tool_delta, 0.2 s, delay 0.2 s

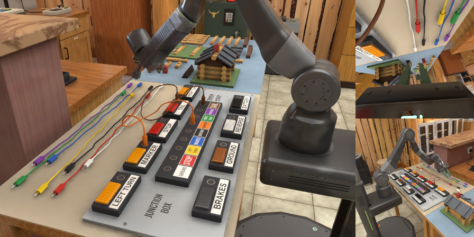R -89 407 1198, 15 65 74, -94 -14 32, 21. Base. Camera 532, 0 46 89, 100 0 0

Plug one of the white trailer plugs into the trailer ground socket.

R512506575501499480500 B500500500
